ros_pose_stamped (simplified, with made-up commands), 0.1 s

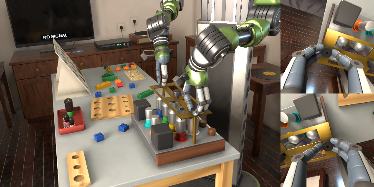R 265 -146 178, -2 -1 -100, -79 -61 2, 17, tips 0 -18 145, 12 16 146, -12 17 146. L 457 65 178, 1 0 -100, -50 -87 0, 17, tips 0 18 144, 12 -17 146, -12 -16 146. Base. Camera 1225 349 570, -78 -50 -38, -52 85 -6
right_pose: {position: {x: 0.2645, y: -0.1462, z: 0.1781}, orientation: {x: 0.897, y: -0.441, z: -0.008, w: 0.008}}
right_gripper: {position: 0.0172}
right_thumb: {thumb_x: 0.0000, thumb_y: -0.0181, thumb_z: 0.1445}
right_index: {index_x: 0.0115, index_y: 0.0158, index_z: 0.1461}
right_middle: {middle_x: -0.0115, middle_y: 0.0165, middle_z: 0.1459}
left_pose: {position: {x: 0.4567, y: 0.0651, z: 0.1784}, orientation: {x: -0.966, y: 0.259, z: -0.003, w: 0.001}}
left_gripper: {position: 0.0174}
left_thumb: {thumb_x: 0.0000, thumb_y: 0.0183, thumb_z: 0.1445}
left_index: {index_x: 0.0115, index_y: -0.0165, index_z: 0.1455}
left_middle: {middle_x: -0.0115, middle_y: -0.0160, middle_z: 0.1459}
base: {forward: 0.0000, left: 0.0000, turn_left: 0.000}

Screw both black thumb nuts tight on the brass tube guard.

right_pose: {position: {x: 0.2654, y: -0.1457, z: 0.1796}, orientation: {x: 0.873, y: -0.488, z: -0.003, w: 0.001}}
right_gripper: {position: 0.0174}
right_thumb: {thumb_x: 0.0000, thumb_y: -0.0191, thumb_z: 0.1445}
right_index: {index_x: 0.0115, index_y: 0.0168, index_z: 0.1461}
right_middle: {middle_x: -0.0115, middle_y: 0.0175, middle_z: 0.1460}
left_pose: {position: {x: 0.4566, y: 0.0655, z: 0.1797}, orientation: {x: -0.951, y: 0.309, z: 0.001, w: -0.001}}
left_gripper: {position: 0.0176}
left_thumb: {thumb_x: 0.0000, thumb_y: 0.0193, thumb_z: 0.1445}
left_index: {index_x: 0.0115, index_y: -0.0175, index_z: 0.1455}
left_middle: {middle_x: -0.0115, middle_y: -0.0170, middle_z: 0.1459}
base: {forward: -0.0001, left: 0.0000, turn_left: 0.000}
